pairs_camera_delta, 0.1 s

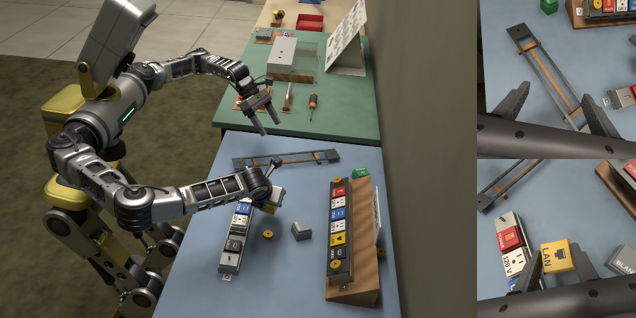R 90 116 1301, 26 28 92, 91 25 -33, 44. L 105 -110 1527, 51 85 15, -58 47 -67, 79. Base. Camera 1747, 1 -81 -58

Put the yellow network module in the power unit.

R: position x=-33 y=+6 z=-39 rotation rx=+0.1 ry=-4.1 rz=-2.9 grip=-14 | L: position x=+0 y=+0 z=+0 | base forward=+0 left=+0 turn_left=+0.0
